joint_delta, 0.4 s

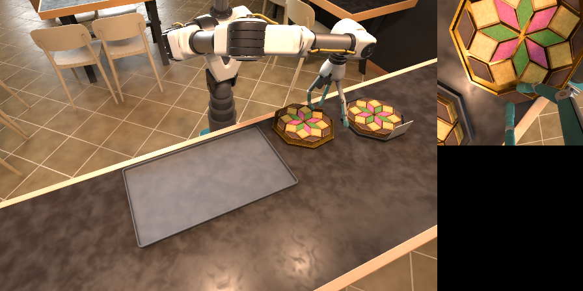R joints 123 -8 -106 80 -63 80 81, 430 220 35, 0 -5 -100, -100 -1 0, 105, tips 0 -138 177, 17 9 202, -17 9 201. Torso joints 240. Base. Camera 950 -452 721, -59 26 -77, 44 90 -4

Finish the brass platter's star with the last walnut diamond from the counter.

R494497496500496494502496t500501500i497500500m503500499 B500500500
